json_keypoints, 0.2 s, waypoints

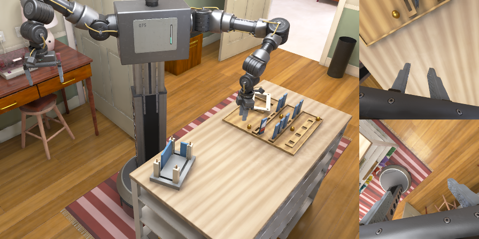R 344 -506 445, 0 0 -100, 0 -100 0, 110. L 427 385 178, 0 0 -100, 100 -9 0, 35. Base. Camera 1598 -290 1141, -76 22 -61, 26 97 3
{"right": {"points": [343.6, -505.7, 565.3, 343.6, -440.6, 445.3, 343.5, -570.6, 445.2]}, "left": {"points": [427.2, 385.2, 297.9, 454.8, 382.5, 177.9, 399.8, 387.3, 177.8]}, "base": [0.0, 0.0, 0.000]}

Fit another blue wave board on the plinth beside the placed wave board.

{"right": {"points": [343.7, -506.4, 565.1, 343.7, -441.3, 445.1, 343.7, -571.3, 445.0]}, "left": {"points": [415.5, 442.0, 295.8, 443.3, 442.5, 175.9, 388.1, 440.8, 175.8]}, "base": [0.1, 0.0, 0.001]}
